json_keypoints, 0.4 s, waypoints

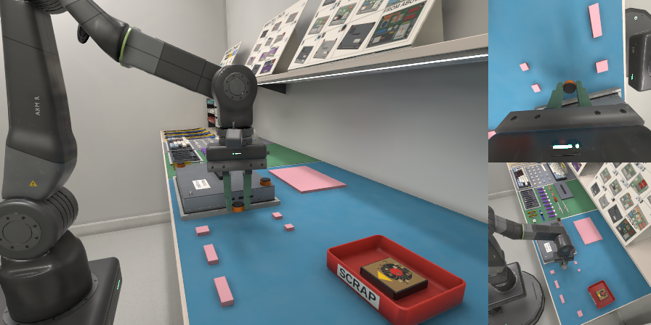R 447 -96 46, 0 0 -100, -98 19 0, 25. Base. Camera 321 -582 256, 27 93 -24, 96 -29 -3
{"arm": {"points": [446.9, -95.6, 166.1, 468.8, -99.9, 46.1, 424.9, -91.4, 46.1]}, "base": [0.0, 0.0, 0.000]}

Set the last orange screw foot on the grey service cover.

{"arm": {"points": [387.6, -41.5, 203.9, 404.8, -30.8, 83.9, 369.8, -50.9, 83.9]}, "base": [-0.1, 0.0, 0.000]}
